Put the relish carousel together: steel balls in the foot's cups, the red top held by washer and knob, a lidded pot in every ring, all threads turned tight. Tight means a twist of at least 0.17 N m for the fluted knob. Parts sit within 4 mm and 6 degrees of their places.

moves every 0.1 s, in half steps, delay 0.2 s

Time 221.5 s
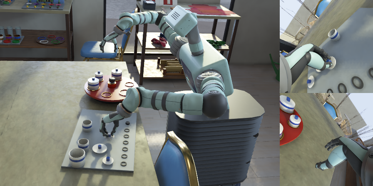C529 R469660659500600500403500476057t513504605i517574605m503574605e546621717 L485684492500600500599500511007t513469604i518450605m503450605e575627463

L424464552500494500500
L423482554500492500500
L431492549499494502500t501492498i499505499
L451506536499496502500t501491497i499506498m500504498
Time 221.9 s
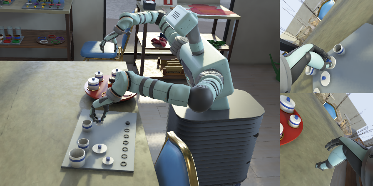C529 R469660659500600500403500476057t513504605i517574605m503574605e546621717 L472672501501600500599499516007t513469604i518450605m503450605e561625468

L474516519
L491512506t501492498m501503499
Lt501494498i500504499
hold
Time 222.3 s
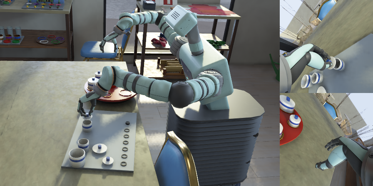C529 R469660659500600500403500476057t513504605i517574605m503574605e546621717 L460674508501600500598499519006t513469604i517450605m503450605e548627475

hold
hold
hold
hold
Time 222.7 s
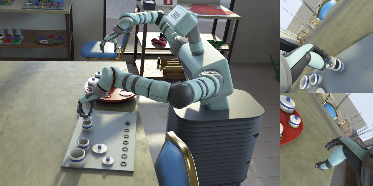C529 R469660659500600500403500476057t513504605i517574605m503574605e546621717 L460675509500600500598500519007t513469604i518450605m504450605e548627475

hold
L503510499
L504524498
L503524499
L503518499t500495499i500503499m500502500
L503510499t500498500i500501500m500501500
